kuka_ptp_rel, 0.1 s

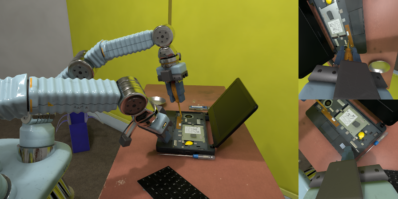R joints 9 32 33 82 -16 46 -33, 637 -53 40, 36 50 -78, 81 -58 1, 0. L joints -31 53 -45 32 16 92 -114, 669 113 104, 23 -3 -97, -86 47 -22, 25. Torso joints 246. Camera 666 -682 415, -11 92 -37, 99 12 -1

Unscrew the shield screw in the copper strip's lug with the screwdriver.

R: GRIP(0.2)
L: PTP_REL {A1 -0.23, A2 0.53, A3 -2.65, A4 -0.21, A5 2.78, A6 0.45, A7 12.04}
L: GRIP(0.0)
